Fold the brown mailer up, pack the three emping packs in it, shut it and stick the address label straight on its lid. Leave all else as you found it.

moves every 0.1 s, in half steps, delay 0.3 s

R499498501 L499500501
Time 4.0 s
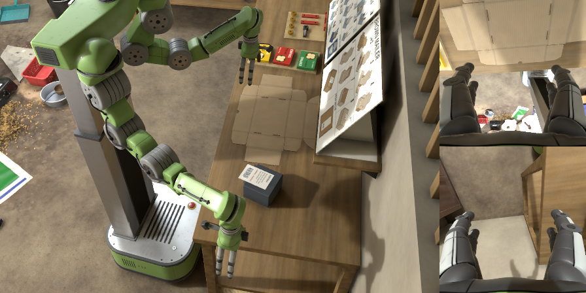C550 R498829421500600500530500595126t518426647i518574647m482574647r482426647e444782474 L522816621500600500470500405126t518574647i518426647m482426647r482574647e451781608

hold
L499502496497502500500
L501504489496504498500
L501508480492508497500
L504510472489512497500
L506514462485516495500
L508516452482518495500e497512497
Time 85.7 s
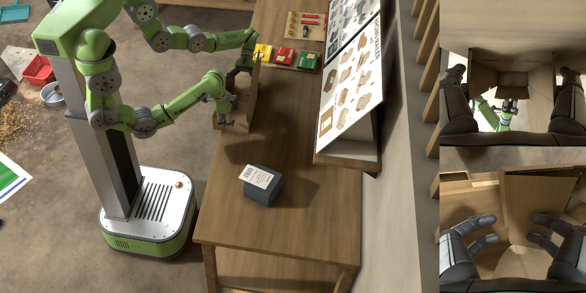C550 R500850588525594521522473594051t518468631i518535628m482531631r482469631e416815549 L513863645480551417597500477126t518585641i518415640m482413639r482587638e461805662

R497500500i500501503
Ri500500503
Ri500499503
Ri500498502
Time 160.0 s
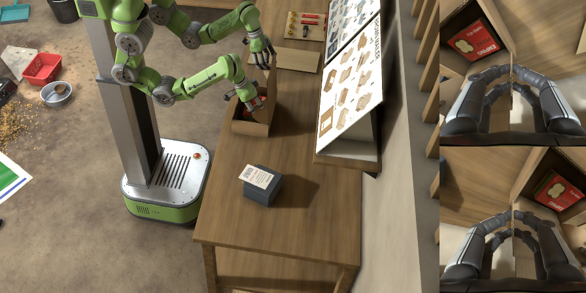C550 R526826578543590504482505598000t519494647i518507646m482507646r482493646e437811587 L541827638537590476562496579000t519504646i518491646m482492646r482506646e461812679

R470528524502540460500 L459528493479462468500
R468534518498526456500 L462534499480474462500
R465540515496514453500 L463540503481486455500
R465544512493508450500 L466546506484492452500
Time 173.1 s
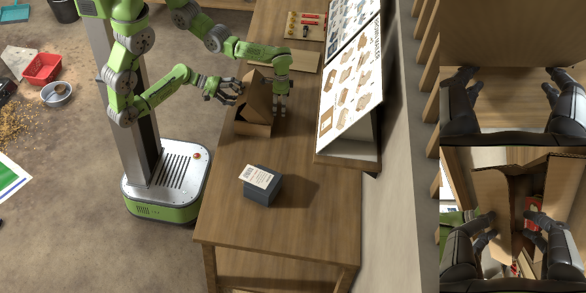C550 R509840609592533478468594508039t519468645i518524646m482523645r482465646e394823571 L555855609506600499523499597112t519564647i518436646m482436647r482564646e488799654

R497504503507502529500 Lt499501500
R499504501504500520500t500494502r500493503
R500502500502500511500r500494502
R501502501t500497500
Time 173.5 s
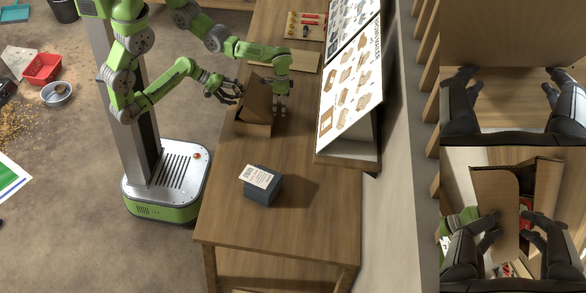C550 R508841609583553480449585513035t518473646i518524646m482524645r482474645e395823576 L555855609506600499523500597112t519564647i518436647m482436647r482564646e488799654

hold
Rr500496501 Lt500499500
hold
L496498501
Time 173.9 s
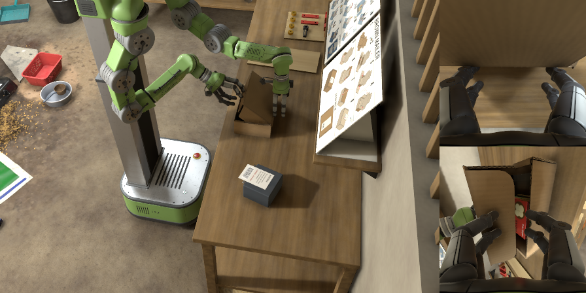C550 R507842609579558480444581514044t518469647i518529647m482529646r482470647e397823578 L555855609505600499523500597113t518565647i518436647m482436647r482564646e488799654

R501504501 L497490503
R503508500500498500500t500500501 L496480504499500501500
R501510499t500501500 L491474505i500501500
R500510500 L484474506500500500500
R501510501t500501500r500499500 L477476507t501501500
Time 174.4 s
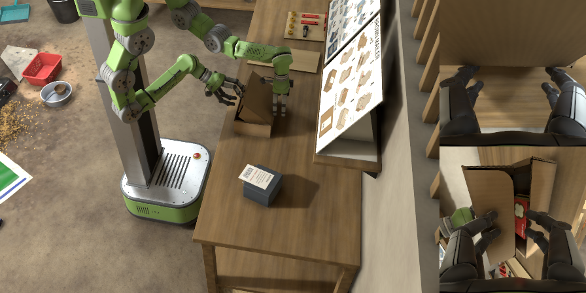C550 R507842609579558481444581514045t518468647i518529647m482529646r482469647e397823578 L555854609506600499523500597112t518564647i518435647m482436647r482564646e488799654

R501510501500500500500 L473480505
R503508500r500499500e500504503 L471482507e485496508
R503510500499498499500 L474484507
R500512500r500500501 L478492506
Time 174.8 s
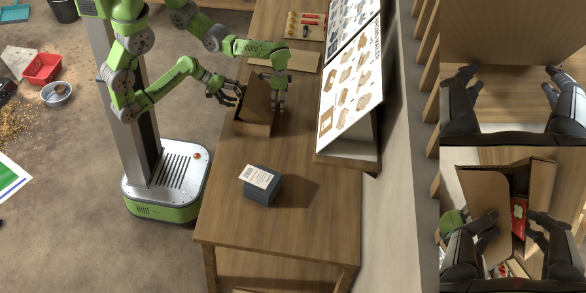C550 R508844609579558481444582513044t518470647i518529647m482529646r482468647e396823578 L553849610506600499522500598111t518564647i518436647m482436647r482564646e487799655

R497518503r500501500 L486502505
R497518503499500499500 L490506504t501499500
R497518503 L490508504
R497518503500500497500t500499500 L487508503
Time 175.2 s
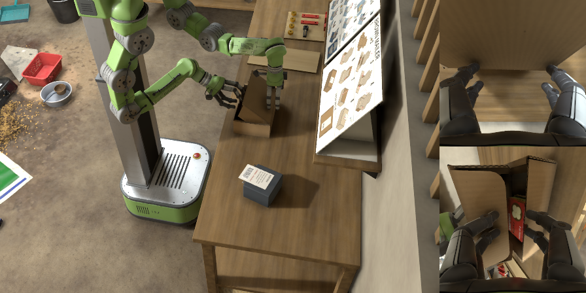C550 R508846609580557482445582513043t518470647i518529647m482529646r482468647e395823577 L548845611506600499523500597113t518565647i518436646m482436647r482564646e483799656

R497518503 L487508503
R496518504t500498500 L487510503i500501501
R494518502499500499500 L490512504
R494516502 L490514504
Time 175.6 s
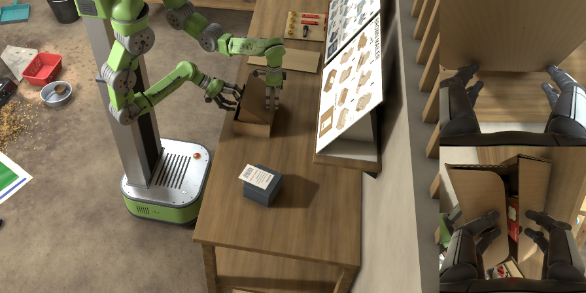C550 R507850609581555481446583512042t518471646i518529647m482529646r482470647e394823576 L547846611506600499522500597113t518564646i518435646m482436647r482564646e483799657

R494516502500500497500t500497501 L488516505
R493514504 L487518503
R493512504500498497500 L487520503
R496506504
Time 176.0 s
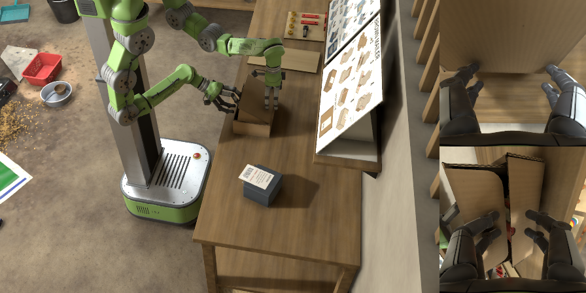C550 R506853609582554481447584512042t518471646i518529647m482529646r482470646e394823574 L547846612506600498522500597113t518564646i518435647m482436647r482564646e482800657

R499502501t500496501 Li500502501
L490516504t501498501
hold
Rt500495501
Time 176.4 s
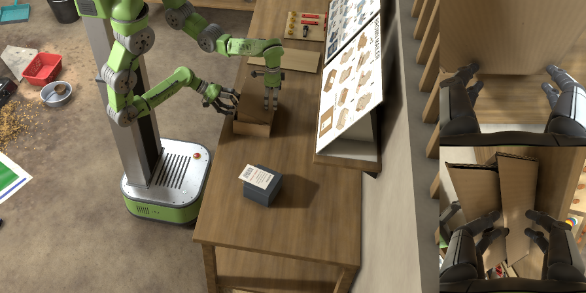C550 R504856610583553481448585512042t518472646i518529647m482530646r482470647e393823573 L546847612506600498522500597113t518565646i518435647m482436647r482564646e481801657

hold
R497496503 L490514504
R478492509t500494501 L487504503i500503500
R457486509 L483490505
R438472494 L463480509
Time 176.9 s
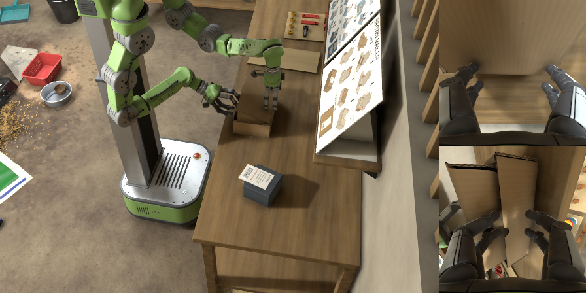C550 R504856610583553481448585512042t518471646i518529647m482530646r482470647e393823573 L546847612506600498522500597113t518564647i518435647m482436647r482564646e481800657

R426456474t500501500 L443472514t500499500
R420444461t500503499 L430474517500500500500t499501499i500499500
R424442460t500504499 L431482519
R452464473 L444504515
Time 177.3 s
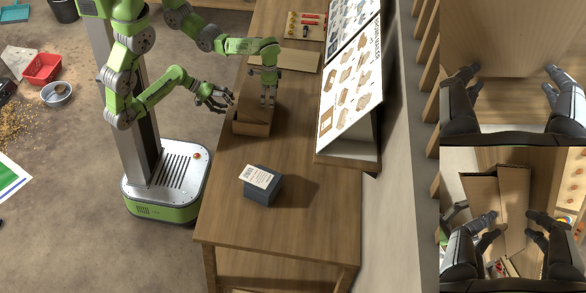C550 R495852609583553481448585512048t518466647i518529647m482530646r482470647e392820566 L541844613505600499523500597109t519563647i518438647m482436647r482564646e479801658

R484486491 L460524512i500499500
L473536508
R501498501 L481536509
L484534506
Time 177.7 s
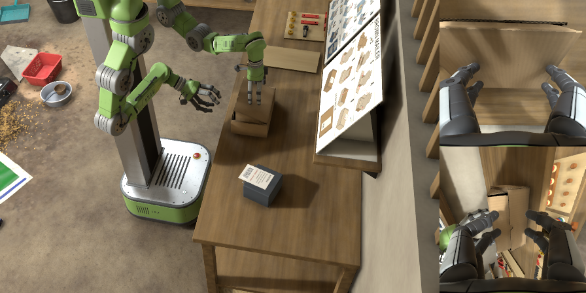C550 R482843602583553482448585512044t518470646i518529647m482530646r482470647e388811550 L528842616506600498522500597112t518564646i518436646m482436647r482564646e469804663

L487530503t500500501
L491520502i500502501
hold
Lt501499500
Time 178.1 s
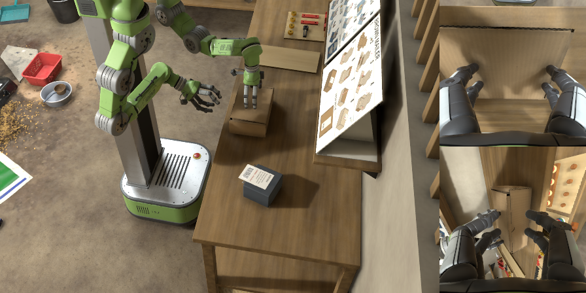C550 R483843602583553482448585512044t518470646i518529647m482530646r482470647e388811550 L525848617505600499522500597113t518564646i518435646m482436647r482564646e465808665

Li500502501
hold
Li500503500
R503498500499502499500t500502500i500497500m500497500r500503500 L497498503
R523494496497506497500t500508500i500491500m500492500r500509500 L491468505
R545488490498512494500t500512500i500489500m500489500r500512500 L487436512t500497500i500504500m500501499r500496500
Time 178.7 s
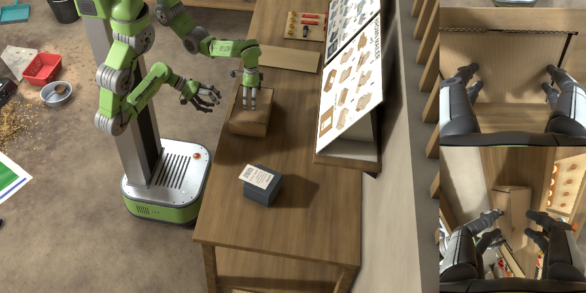C550 R483843602583553481448585512044t518470646i518529647m482530646r482470647e388811550 L524850617505600499523500597113t519564647i518435647m482436647r482564646e465809666

R556484488496514493500t500504499i500493498m500494498r500506498 L490424533499500496500t500495500i500506500m500504499r500494500
R557482489496514493500t500501500i500498500m500499500r500501500 L495430558499500493500m500504500r500494500
R559482488496514493500t500501500i500499500m500500501r500501500 L501438577498500491500i500506500m500505500r500494500
R560484487498516491500t500507498i500491498m500491498r500509498 L506442588498500489500t500498500i500506500m500506500r500494500
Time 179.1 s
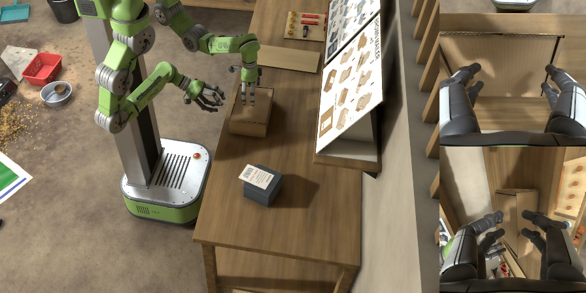C550 R489842600583551476451586514026t518479646i518521647m482522647r482478647e387814556 L522842618506600499523500597107t519562647i518439646m482437647r482562646e464807666

R559484485498516491500t500501500i500499500m500499500r500501500 L507444593498500489500t500498500i500506500r500494500
R559484485496514493500t500501500i500498500m500497499r500502500 L509444594499500487500t500497500i500506500m500505500r500494500
R559484485496514493500t500506498i500492497m500491497r500508497 L507444595499500487500t500497500i500506500m500506500r500494500
R557484486498514491500t500500501i500499500m500499500r500501500 L506444594499500487500t500496500i500506500m500506500r500494500
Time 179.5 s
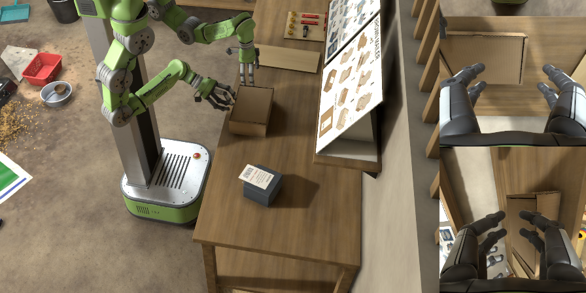C550 R500839597583546468457589516022t518481646i518518646m482520646r482481646e389820570 L523831632512599496523501597097t519559647i518445646m482442647r482556646e459802674

R556484485498514491500t500505499i500492498m500492498r500508498 L506444591499500487500t500496500i500506500m500506500r500494500
R550484487496514493500t500497502i500506503m500506503r500495503 L506450583499500490500t500495500i500506500m500506500r500494500
R533490492i500506502m500505502 L504468555499500493500t500495500i500505500m500506500r500494500e492492512
R514496498499504499500r500494502 L501484526t500495500i500505500m500505500r500494500e498502504
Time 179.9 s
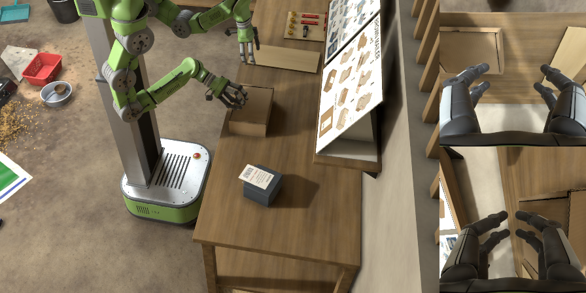C550 R514835593581540457464592519013t518484645i518513645m482513644r482486645e397824580 L525818653523597494523501597085t519554647i518453646m482450646r482548646e452799682

Lt500495500i500505500m500505500r500495500e503502500
R499496499i500501500r500499500 L499496501t500496500i500505500m500505500r500495500
Lt500496500i500505500m500505500r500495500
Lt500496500i500505500m500505500r500495500
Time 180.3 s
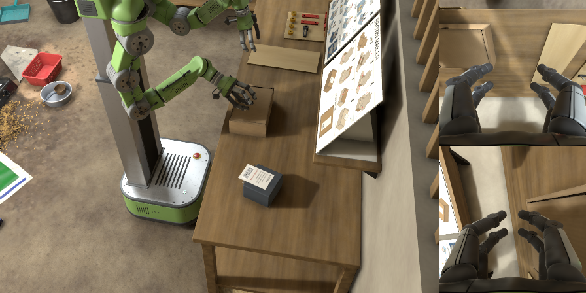C550 R520834592579538452467593519019t518482647i518518647m482517646r482482647e405827585 L526812663527596493524501597073t519548647i518459646m482456646r482541646e449798685

R499500501 Lt500495500i500505500m500505500r500495500
Lt500495500i500505500m500505500r500495500
Lt500495500i500505500m500505500r500495500
R499500499 Lt500495500i500505500m500505500r500496500
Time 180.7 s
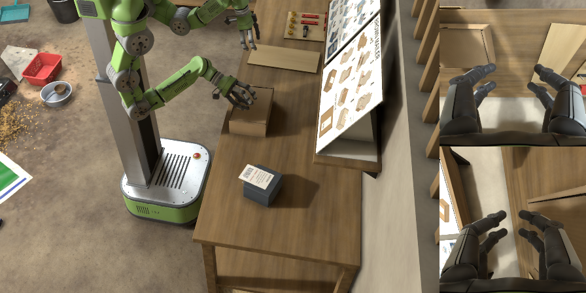C550 R520833592579538452468593519020t518482647i518518647m482518646r482482647e405827585 L526812663527596493523500597062t519543647i518465646m482462646r482535646e449797685

Lt500495500i500505500m500505500r500495500
Lt500495500i500505500m500505500r500496500
Lt500495500i500505500m500505500r500496500
Lt500495500i500504500m500505500r500496500
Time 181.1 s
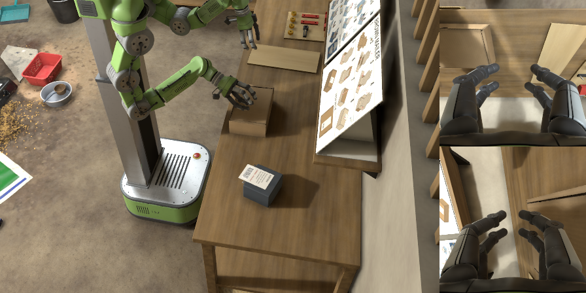C550 R520834592579538452468593519020t518482647i518518647m482518646r482482647e405827586 L526812663527596493523500597052t519537647i518470646m482467646r482531646e449797685

Lt500495500i500504500m500505500r500496500
Lt500495500i500504500m500505500r500496500 B500497500
Lt500495500i500504500m500505500r500496500 B498488500
Lt500495500i500504500m500505500r500496500 B496477501
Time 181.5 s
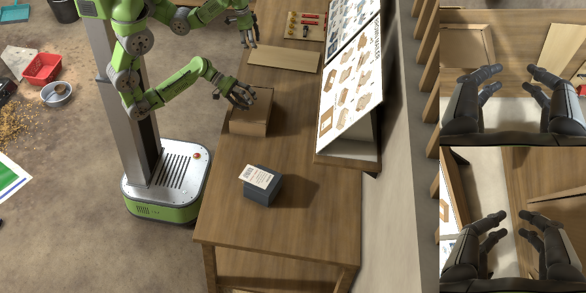C550 R520834592579538452468593519020t518482647i518518647m482518646r482482647e405827586 L526812663527596493523500597039t519530647i518476646m482473646r482525646e449797685

R495500494501500499500 Lt500495500i500504500m500505500r500496500 B495465501
Lt500495500i500504500m500505500r500496500 B494455501
R495500491 Lt500495500i500504500m500505500r500496500 B492446501
Lt500495500i500504500m500505500r500496500 B491441502
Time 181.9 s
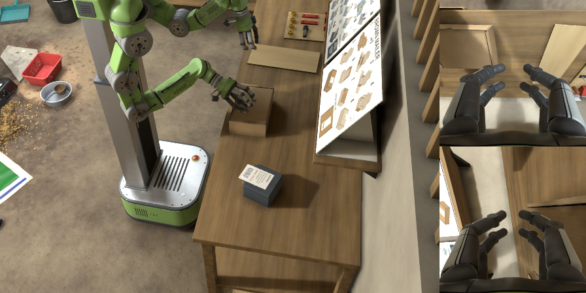C550 R519834587579538452467593519020t518482647i518518647m482518646r482482647e403827581 L524813658526596493523501597028t519524647i518480646m482479646r482521646e448797681

Lt500495500i500504500m500505500r500496500 B491438502
Lt500495500i500504500m500505500r500496500 B491437502
R500498503 Lt500495500i500504500m500505500r500496500 B491438502
Lt500495500i500504500m500505500r500496500 B492442502
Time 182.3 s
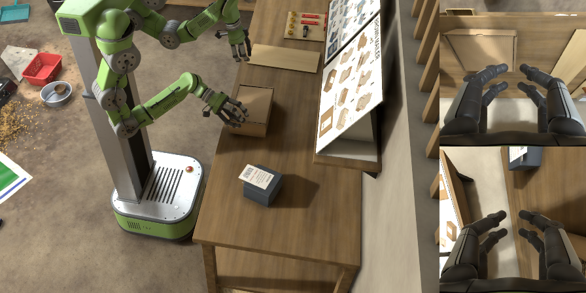C550 R510834565580538453468593519020t518482647i518518647m482518646r482482647e395827561 L515812636527596494523500597017t519518647i518485646m482485646r482516646e440797661

Lt500495500i500505500m500505500r500496500 B493448501
Lt500495500i500505500m500505500r500496500 B494456501
Lt500495500i500505500m500505500r500496500 B495466501
Lt500495500i500504500r500496500 B497477501
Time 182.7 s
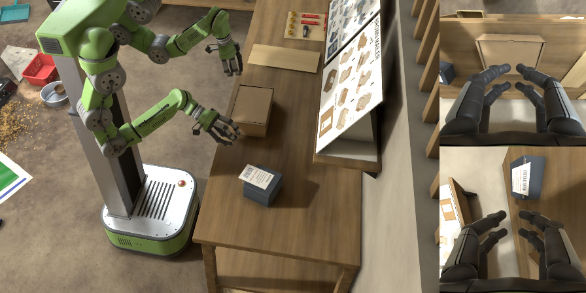C550 R501834542580538453468593519020t518482647i518518647m482518646r482482647e386827537 L505812613527596494522500597006t519512647i518489646m482490647r482512646e430797637

Li500503500r500495500 B499489500
Lt500497498i500505498m500505498r500496498
Lt500495498i500507497m500507497r500494498
Li500507497r500494497
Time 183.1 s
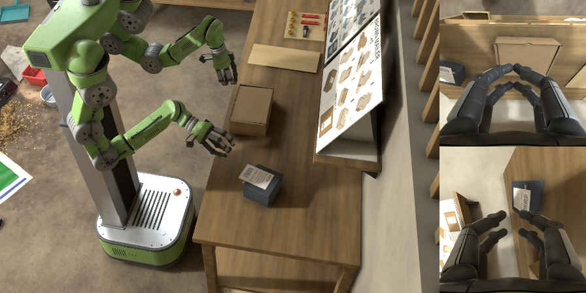C550 R496834530580538454468593519020t518482647i518518647m482518646r482482647e381827523 L501812601527596494522500598000t519507647i518493647m482494647r482509647e425797623

L497498497
hold
hold
Lr500495498
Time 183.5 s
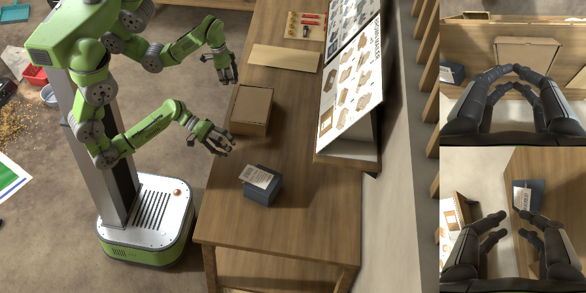C550 R497834531580538453467593519020t518482647i518518647m482518646r482482647e381827522 L501813602527596494522500598000t519506647i518494647m482495647r482507647e425797622

Lt500496498
hold
hold
R511534488 Lt500497498i500506498m500505498
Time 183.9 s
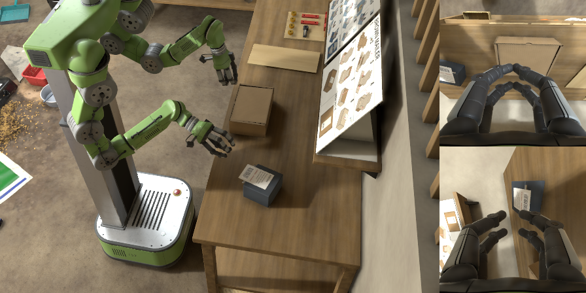C550 R496834530580538453468593519020t518482647i518518647m482518646r482482647e381827522 L501812601527596494522500598000t519506647i518494647m482495647r482507647e425797622

R523568477
R529582472500502500500 Lm500505497r500496498
R530576471 Li500505497
R534554472
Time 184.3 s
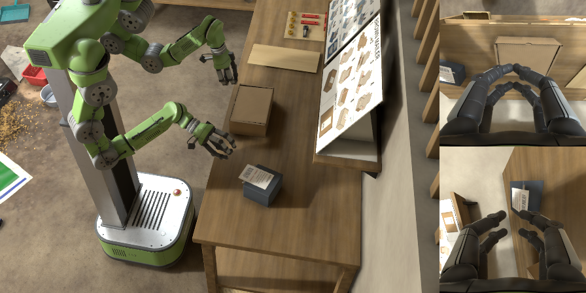C550 R498838528580538453467593519020t518482647i518518647m482518646r482482647e381827523 L501812601527596494522500598000t519506647i518494647m482495647r482507647e425797622

R536530474t500503500i500497500m500498500r500503500
R534512478t500505500i500495500m500495500r500505500
R528506480t500505500r500505500 Lt500497498
R521502487t500505500i500495500m500495500r500506500 Li500504498r500496498
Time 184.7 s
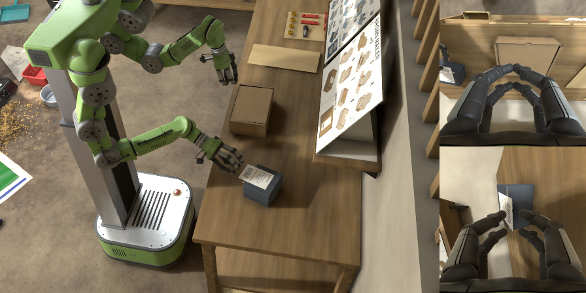C550 R505852523580537452468593519020t518482647i518518647m482518646r482482647e383829525 L501812601527596494522500598000t519506647i518494646m482495646r482508646e425797622

R513500491t500505500i500495500m500495500r500506500 Lm500504498
Rt500505500i500495500m500495500r500506500
Rt500505500i500495500m500495500r500506500
R497498500t500505500i500495500m500495500r500505500 Lt500498499
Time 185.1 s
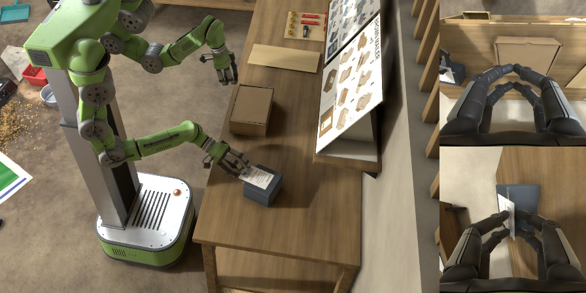C550 R511853519580538453468593519008t518489647i518512647m482513646r482488647e387829527 L501812601527596494522500598000t519507646i518494646m482495646r482508646e425797622

Rt500502500i500495500m500495500
Rt500506497i500491496m500492496r500509495
Rt500511494i500483491m500484491r500518490 Lr500497498
Rt500516491i500478487m500478487r500524486
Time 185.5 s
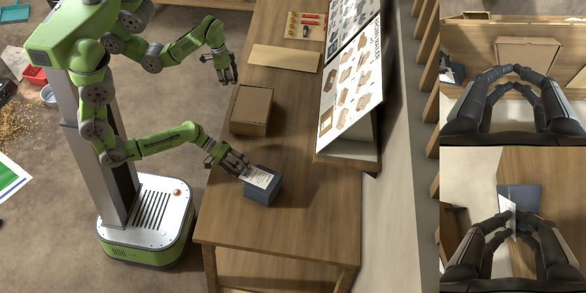C550 R512853519580538453468593519000t518493647i518508647m482508647r482493648e388830528 L501812601527596494522500598000t519507646i518494646m482495646r482507646e425797622

Rm500479488r500523487
R497500500
R494490502r500522488
R488478505
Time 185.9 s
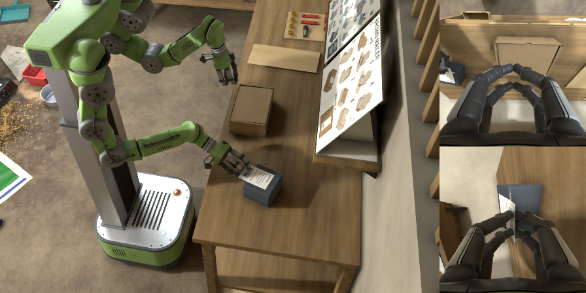C550 R512853519580537453468593519000t518495646i518506646m482506646r482495646e388829528 L501812601527596494522500598000t519507646i518494646m482495646r482508646e425797622

R481464512
R475450514
R474436515
R475428514
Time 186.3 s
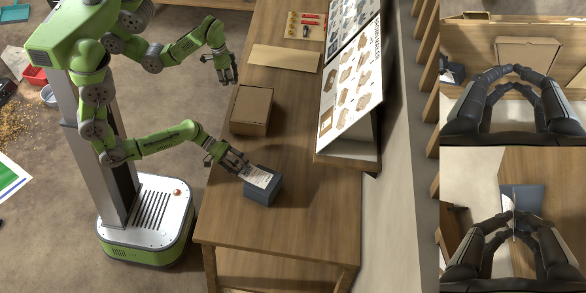C550 R511850519580538453468593519000t518495646i518506646m482506645r482495646e387829527 L501813601527596494522500598000t519507646i518494646m482495646r482508646e425797622

R478420514
R479420513
R485442508
R493472504
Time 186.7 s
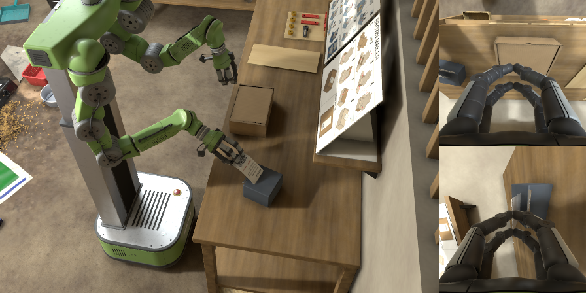C550 R506837522580538453468593519000t518495646i518505646m482506645r482495646e385828526 L501812601527596494522500598000t519507646i518494646m482495646r482508646e425797622

hold
R500496500
R499498499i500481490m500481490
hold
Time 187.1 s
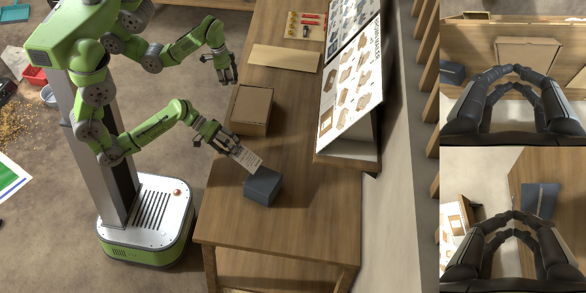C550 R504827524580538453467593519000t518495646i518505646m482506645r482495646e386827526 L501812601527596494522500598000t519507646i518494646m482495646r482508646e425797622

hold
hold
R497498500
hold
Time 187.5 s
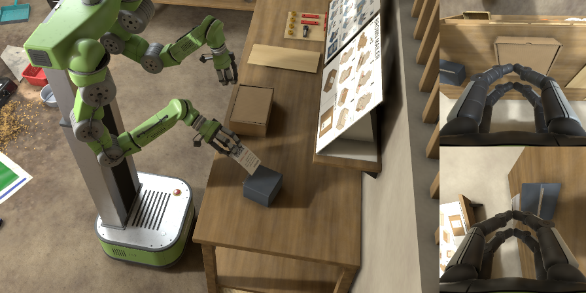C550 R504827524580538453468593519000t518495646i518506646m482506645r482495646e386827526 L501812601527596494522500598000t519507646i518494646m482495646r482508646e425797622

hold
Li500503499 B500503500
Lr500497499 B500511500
B500522500
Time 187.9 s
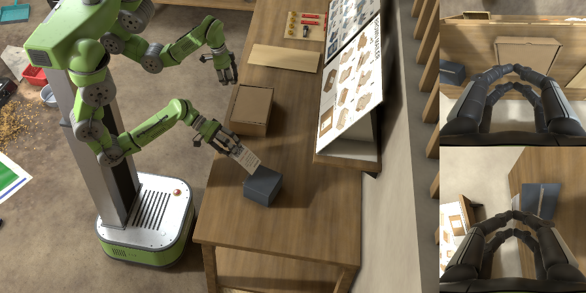C550 R504827524580538453468593519000t518495646i518506646m482506645r482495646e386827526 L501812601527596494522500598000t519507646i518494646m482495646r482508646e425797622

B500534500
B500544500
B501553500
B501558500
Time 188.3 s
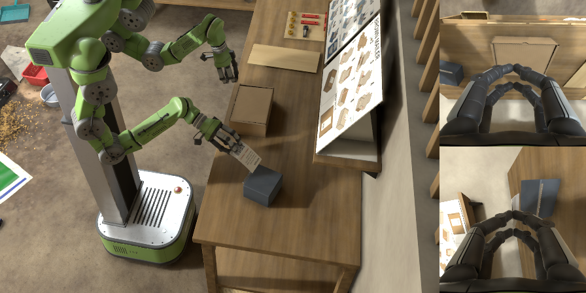C550 R505827528580538453468593520000t518495646i518506646m482506645r482495646e387827530 L502812605527596494522500598000t519507646i518494646m482495646r482508646e426797626

B501561500
B500561500
B500559500
B500555500
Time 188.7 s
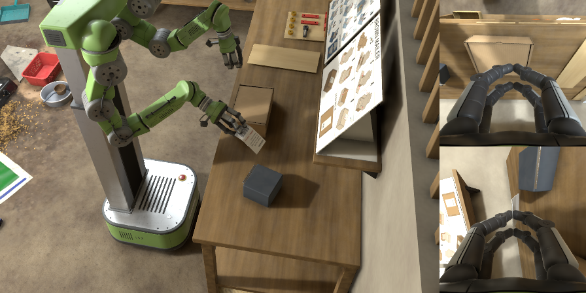C550 R509827548580538453468593519000t518495646i518506646m482506645r482495646e392827551 L507812626527596494522500598000t519507646i518494646m482495646r482508646e430797647

B501548500
B501539500
B500527500
B500516500
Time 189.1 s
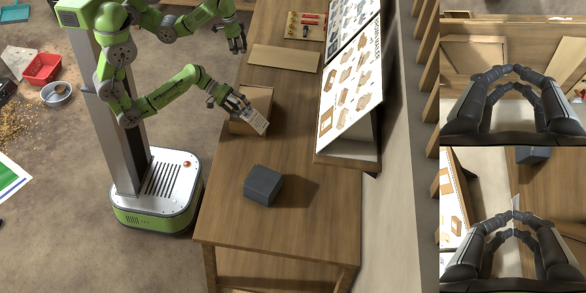C550 R515827572580538453468593519000t518495646i518506646m482506645r482495646e397827574 L512812650527596493522500598000t519507646i518494646m482495646r482508646e436797670

hold
R495498494501500499500
hold
hold
